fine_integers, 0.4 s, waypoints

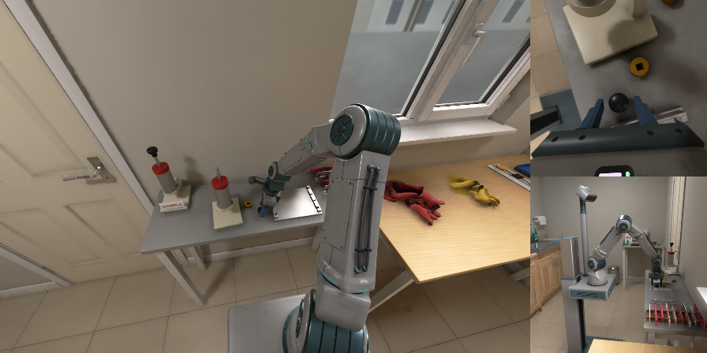R 517 69 35, 5 30 -95, 98 -19 -1, 54. Base. Camera 6 137 684, 74 -12 -67, -16 -99 0
51656,6896,3492,-22519,-18589,-3457,5390,0,0,0

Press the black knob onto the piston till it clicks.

51737,7195,2556,-22540,-18586,-3474,5390,-1,0,-4
